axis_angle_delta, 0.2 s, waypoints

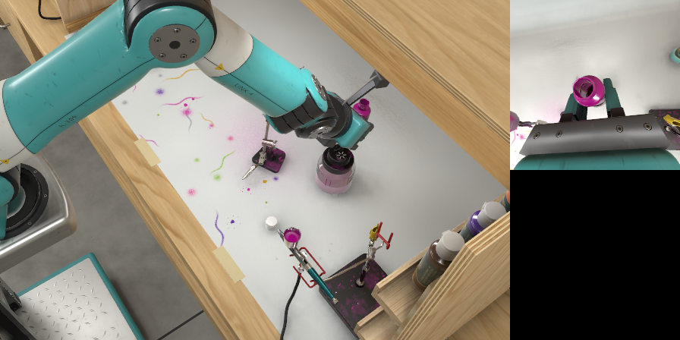R 806 -253 203, 69 6 -73, 7 -100 -1, 28. Camera 285 -664 1009, 33 45 -83, 82 -57 1

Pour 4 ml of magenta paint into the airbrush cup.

position: 4.0 2.0 -2.3; rotation: 0.31 -0.47 0.83 2.8; gripper: 2.6
